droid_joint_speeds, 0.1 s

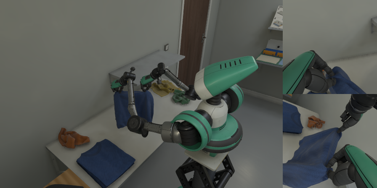R joints 64 15 -37 101 38 -101 1, 525 -42 420, 19 -21 -96, 74 68 0, 0, tips 9 43 122, 17 55 124, 6 45 63, -10 43 56, -22 42 51. L joints 73 16 -43 74 25 -87 60, 667 98 421, 20 -21 -96, -92 -38 -11, 0, tips 14 -34 125, 17 -50 125, 7 -45 63, -10 -43 56, -22 -41 51. Torso joints 377. Base. Camera -317 886 1170, 59 -61 -53, -73 -68 -2

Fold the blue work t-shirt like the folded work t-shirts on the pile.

[0.07, 0.01, 0.06, -0.22, 0.16, 0.13, -0.34, 1.00, 0.000, 0.000, 0.000, 0.000, 0.000, 0.000, 0.000, 0.000, 0.000, 0.000, 0.000, 0.000, 0.000, 0.000, 0.000, 0.03, -0.03, 0.00, -0.04, -0.15, -0.11, 0.24, 1.00, 0.000, 0.000, 0.000, 0.000, 0.000, 0.000, 0.000, 0.000, 0.000, 0.000, 0.000, 0.000, 0.000, 0.000, 0.000, 0.000, 0.000, 0.000, 0.00]
